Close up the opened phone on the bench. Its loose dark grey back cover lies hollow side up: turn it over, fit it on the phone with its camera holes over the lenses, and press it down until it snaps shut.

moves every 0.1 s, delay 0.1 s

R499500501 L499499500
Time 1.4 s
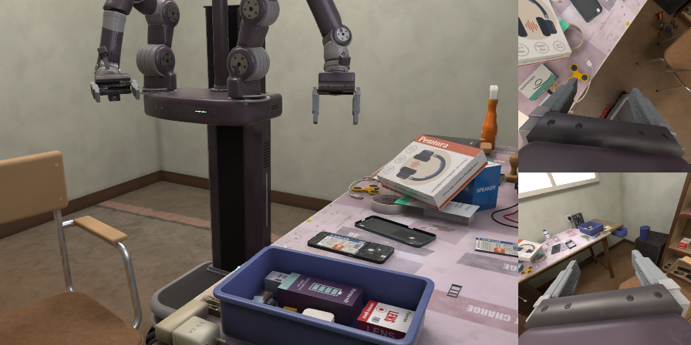C516 R403538584536520409407501463094e397464659 L549557572494592461401499512094e518447614

L500499494499498501500
L502499484498495502500
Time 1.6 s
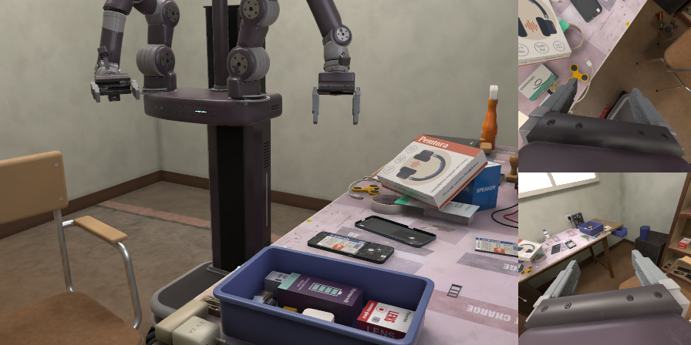C516 R403538584536521409407501463094e397464659 L549557571494592461401499512094e518447614

R500499500 L505500471497490502500
L507502459496486502500
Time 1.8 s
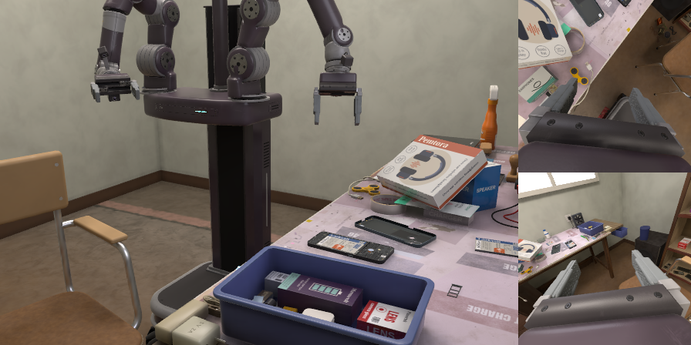C516 R403538584536520409407501463094e397464659 L549557567495591459400497507094e519447613

L508503452495484500500
R499500500 L509504450495484499500
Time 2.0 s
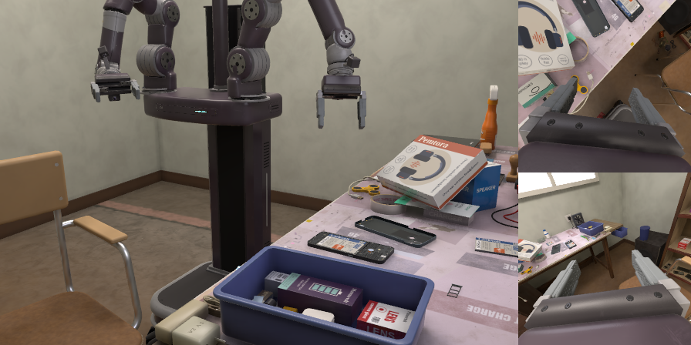C516 R403538584536521409407501463094e397464660 L551558557499590456400496496094e520449608

L509506450494484497500
L509508450493484495500
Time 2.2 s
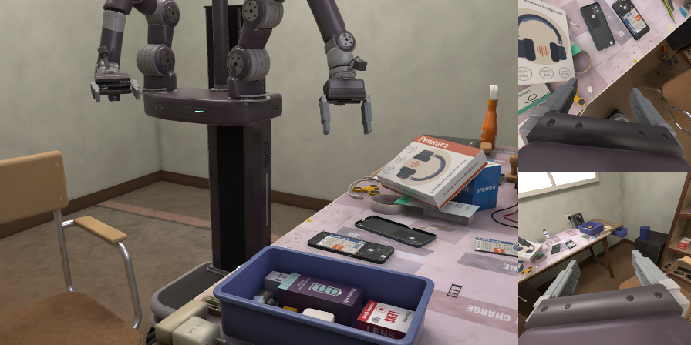C516 R403538584536521409407501463094e397464659 L553560546505588453401497484094e521451603

L509510452492485494500
L510511455492486494500
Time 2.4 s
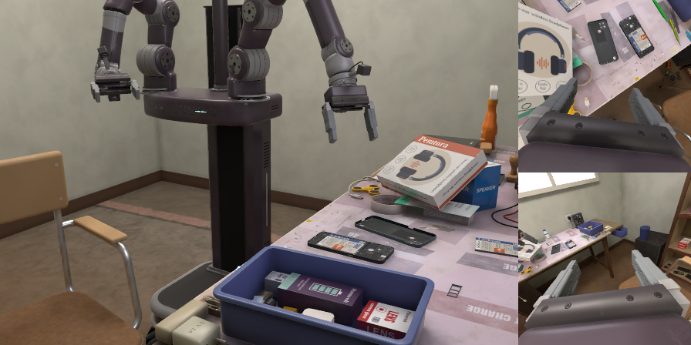C516 R403538584536521409407501463094e397464659 L556563533516585450405500470094e521458594

L509512461492487494500
L507512468492489494500
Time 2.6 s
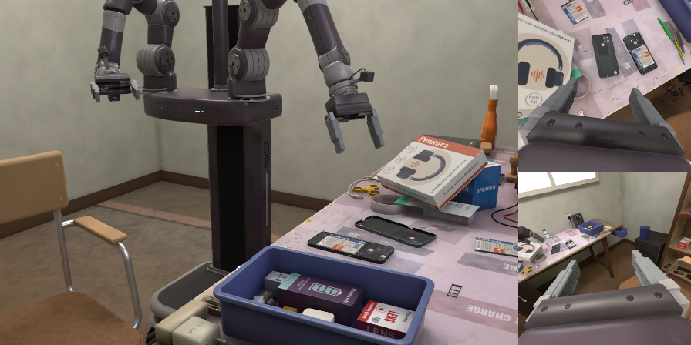C516 R403538584536521409407501463094e397464659 L558565525523582448407502463094e520461591

L505513473492491495500
L504513477493492496500
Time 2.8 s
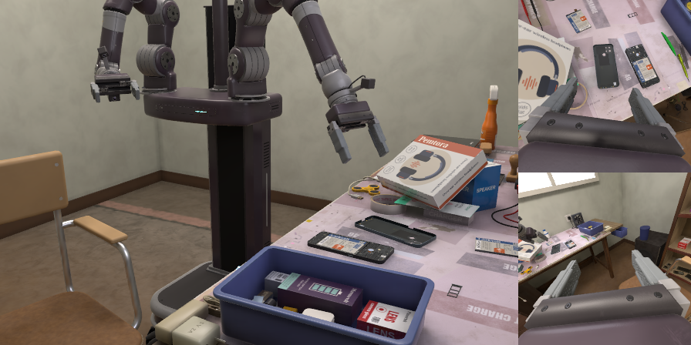C516 R403538584536521409407501463094e397464659 L559569519530578445410503456094e517470590

L504512481494493496500
L503512484494494496500
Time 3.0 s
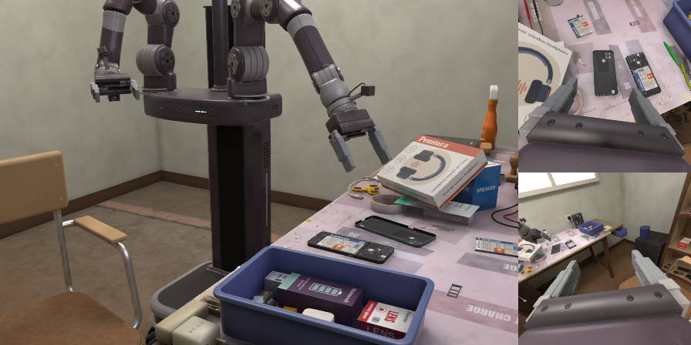C516 R403538584536521409407501463094e397464659 L560572513535575444413504451094e514481591

L504512486494494496500e493537501
L504514487494494497500
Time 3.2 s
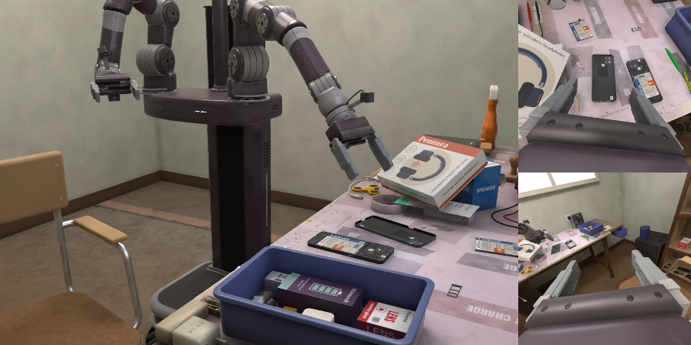C516 R403538584536521409407501463094e397464659 L561575510540572443416504446094e511492593

L504516486494494497500e500523489
L504517487494495497500
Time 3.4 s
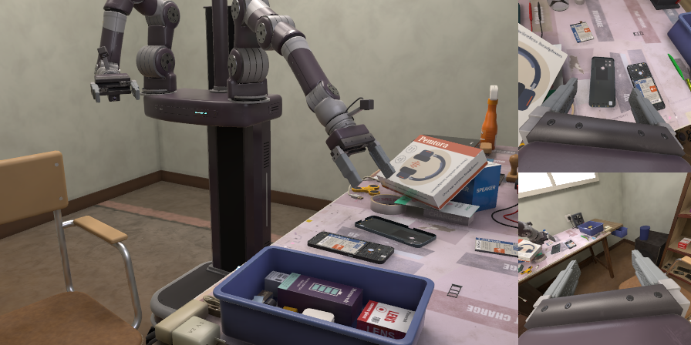C516 R403538584536521409407501463094e398464660 L562578507544569442418503442094e510498592

Re499500498 L504518487493495497500e500526490
L504520489493495497500
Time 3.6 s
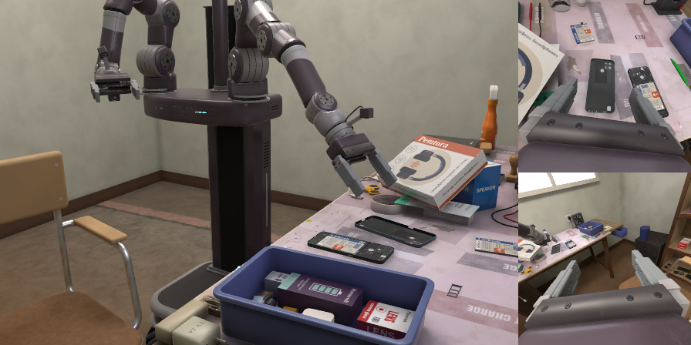C516 R403538584536521409407501463094e397464660 L563582504547565441420502439094e511503589

L503522490494495497500
L503522494495496497500e500525491
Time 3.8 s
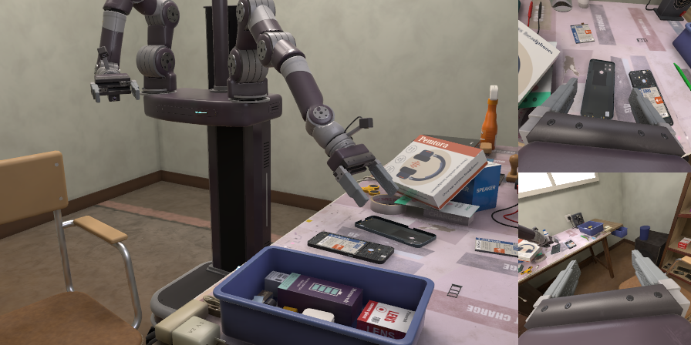C516 R403538584536521409407501463094e397464660 L564587501551561439423501436094e511509587

L502517497
L501510499498499499500
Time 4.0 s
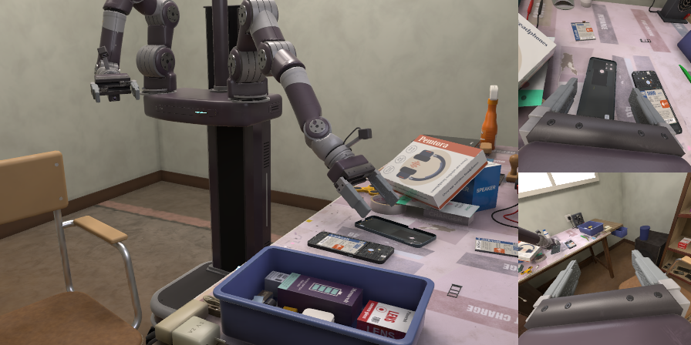C516 R403538584536521409407501463094e397464660 L564592500553559439424500434094e511515585

hold
hold
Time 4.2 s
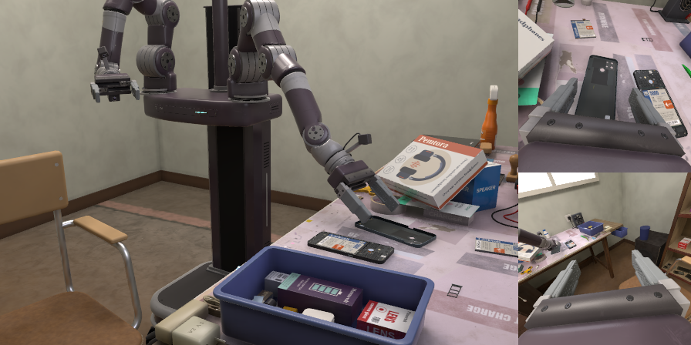C516 R403538584536521409407501463094e397464659 L565594499554558439425500434094e511517584

hold
hold
hold
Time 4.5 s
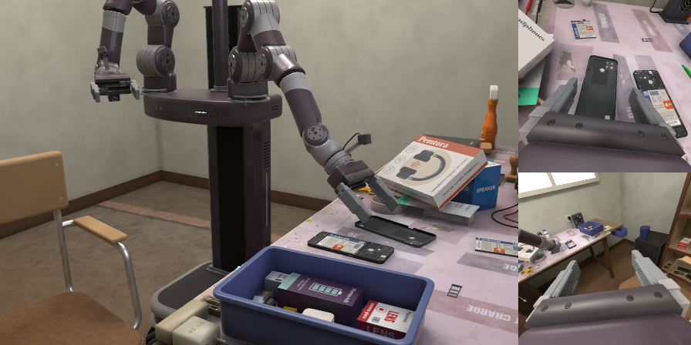C516 R403538584536521409407501463094e397464659 L565594499554557439425500434094e511518585

hold
L499498502
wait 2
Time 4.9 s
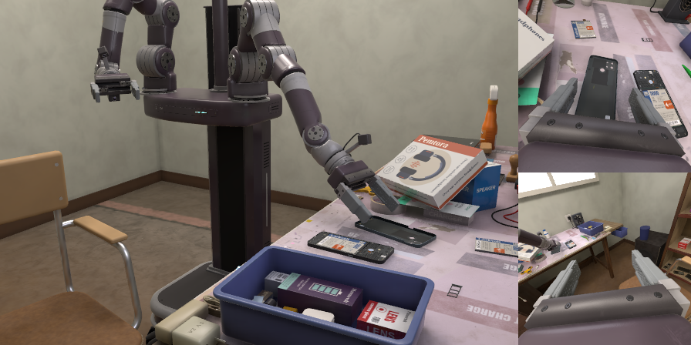C516 R403538584536521409407501463094e397464659 L565594499554557439425500434094e511518585

hold
L501503504
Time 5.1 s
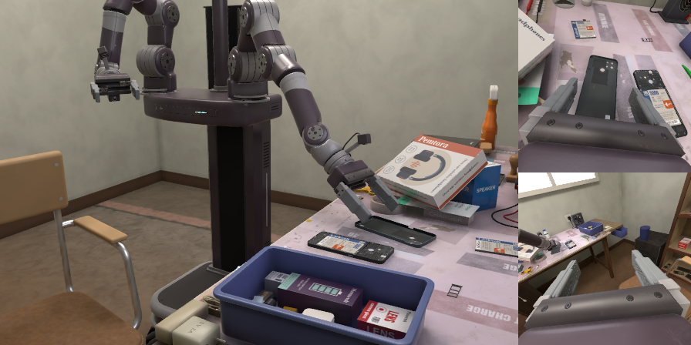C516 R403538584536521409407501463094e397464659 L565594500554557439425500434094e511517585

L502508507
L502510506e502506501
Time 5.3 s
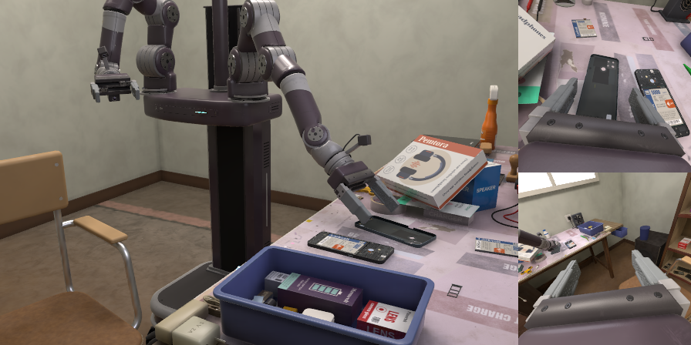C516 R403538584536521409407501463094e397464659 L565595500554558439425500434094e511518585

L501510504500500500496e502505498
L500508502e502504497
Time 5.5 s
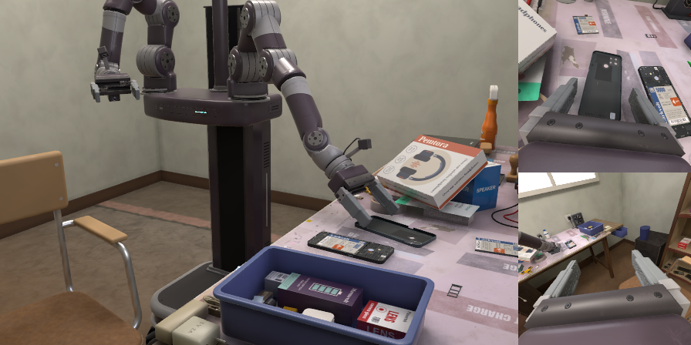C516 R403538584536521409407501463094e397464659 L565597501554558439425500434092e511520585

L500506502500500500497
L500502501
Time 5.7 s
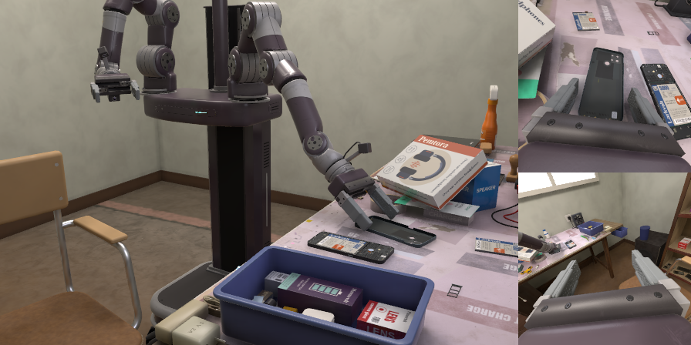C516 R403538584536521409407501463094e397464660 L565599501554558439425500434087e512521585

L500501501
hold
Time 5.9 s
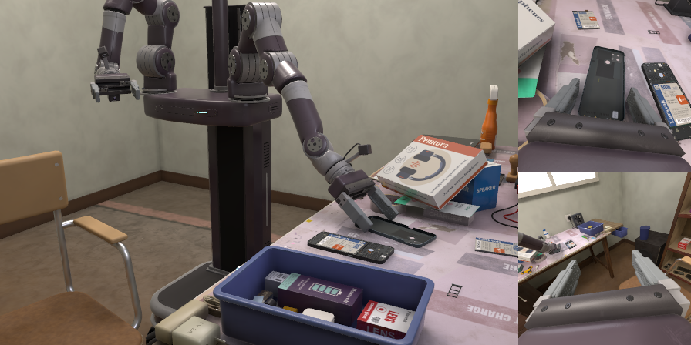C516 R403538584536521409407501463094e397464660 L565600502554558439425500434087e512521585

L500499501500500500496
hold
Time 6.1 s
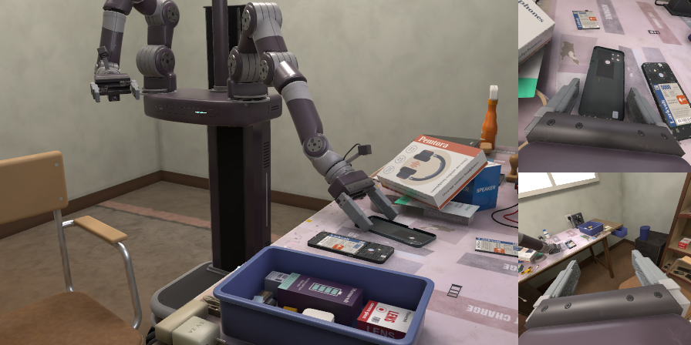C516 R403538584536521409407501463094e397464660 L566600502554558439425500434083e512522585

L499499500499500500496
hold
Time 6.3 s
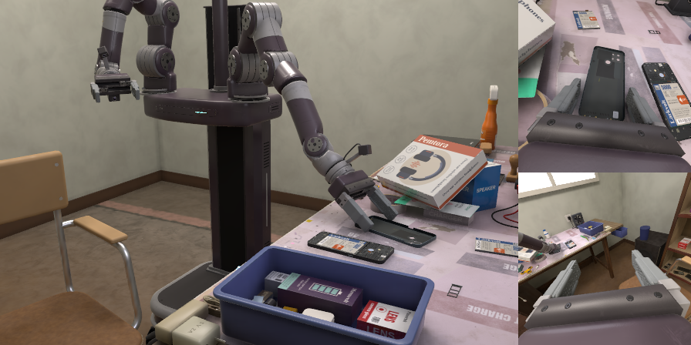C516 R403538584536521409407501463094e397464660 L566600502554558439425500434079e512521585

L499499500500500500496
hold
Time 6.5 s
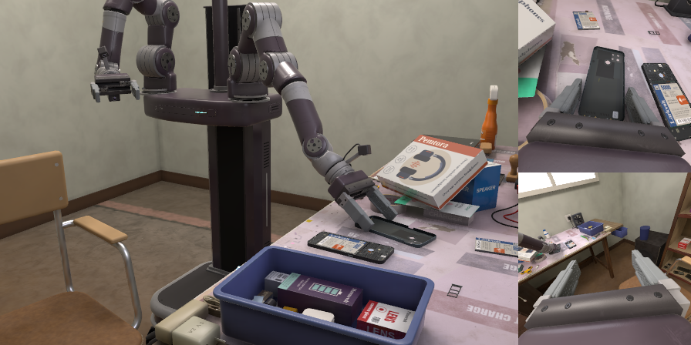C516 R403538584536521409407501463094e397464660 L565600502554557438425500434076e512522585

L500499501500501500496
hold
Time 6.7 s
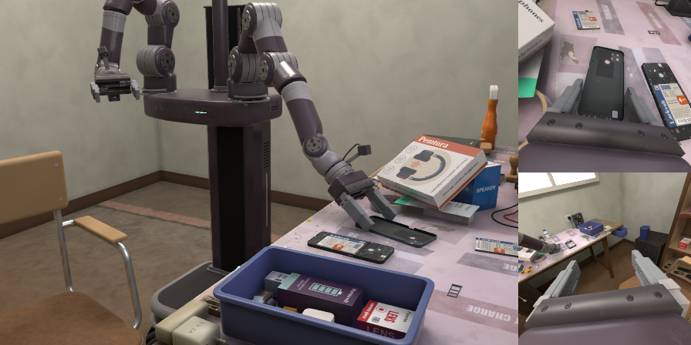C516 R403538584536521409407501463094e397464660 L565600501554557439425500434076e512522584

L500499501
hold
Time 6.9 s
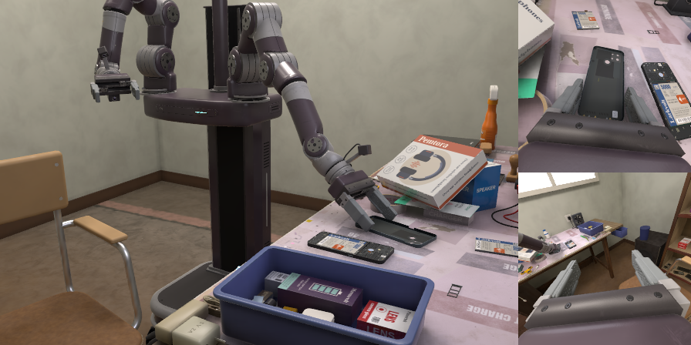C516 R403538584536521409407501463094e397464660 L565600502554557438424500435076e512522585

hold
R501500499499498500500 L498494500500500499500e500492498
R502502496499495501500e496501495 L496487500501501498500e500485496
R502504492498492502500e498503498 L492479500502504495500e498477498
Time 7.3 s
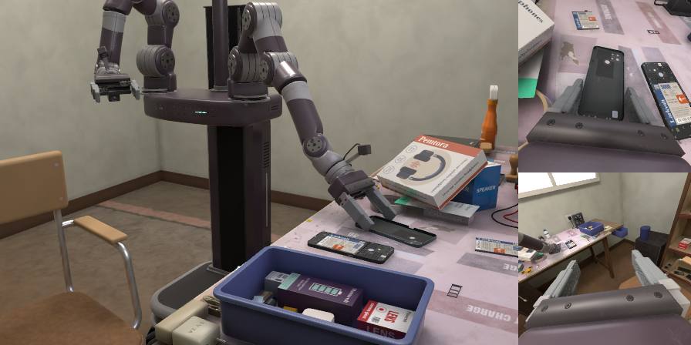C516 R403538583537520409407501462094e397464659 L565600502554557438424501434076e512521585

R502505491497490502500e500508498 L487475502504506493500e495472500
R503504491497489502500e498509499 L478472505505509490500e491467501
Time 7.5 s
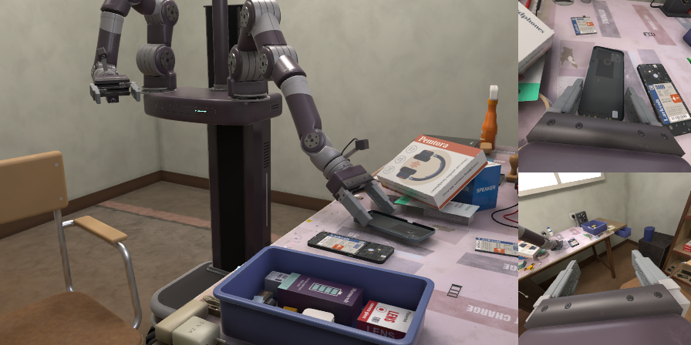C516 R404539581542520411410499457094e396466657 L564596501554556438423504437076e511516584

R503505490497489502500e498508499 L469471507505512488500e488464503
R503505490497489502500 L463473509505514488500
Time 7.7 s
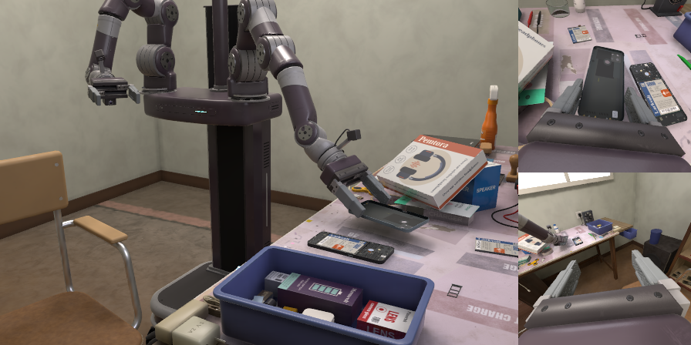C516 R404540579549519415414496450094e395469656 L559590502554555436420512442076e509509584

R504506490497489502500 L460477511505514488500
R504505490497489502500 L458481512504515488500
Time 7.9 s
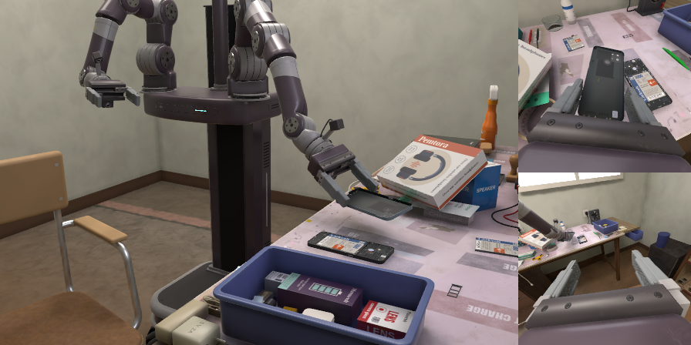C516 R405542576555518419418494443094e393473654 L551584504552552433415521451076e506502586

R503505490498490502500 L457483513503515489500
R503504490498490503500 L456484514502516490500
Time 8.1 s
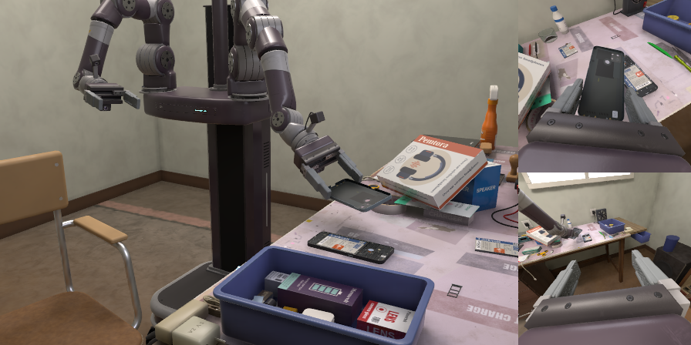C516 R406543574562517423424491436094e391476650 L543580506549550429413531461076e502497590

R503504490497490503500 L456486514502517490500
R503505491497489502500 L455488515502517491500
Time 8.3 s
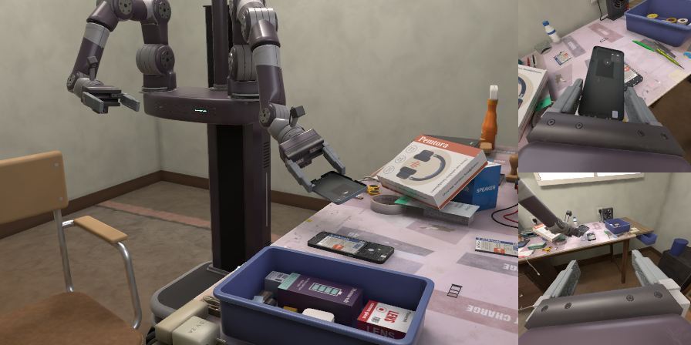C516 R407544571567518428429489430094e389478646 L533576509544547424412538472076e499492592

R503505491497489502500 L454489515501518492500
R503504490497490502500 L455490515501518493500
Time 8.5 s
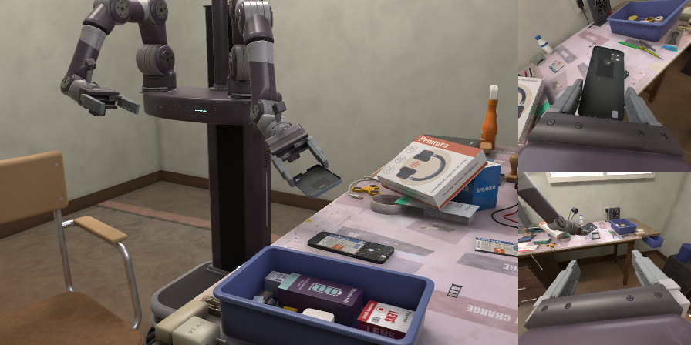C516 R408545569573517434436486425094e388481643 L523574513538546420412544484076e496488595

R504504490497490503500 L455492515501519494500
R504504491497490503500 L456493515501519495500
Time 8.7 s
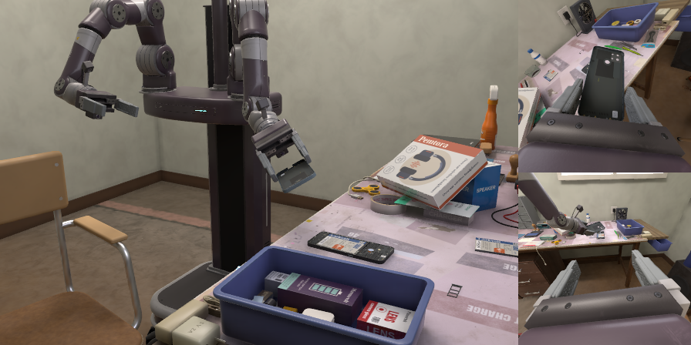C516 R408547567578517440442484420094e386484639 L514572516529545415413549496076e494485598

R504505491498490502500 L457493515500519496500
R503505491498490502500 L458494515500520496500
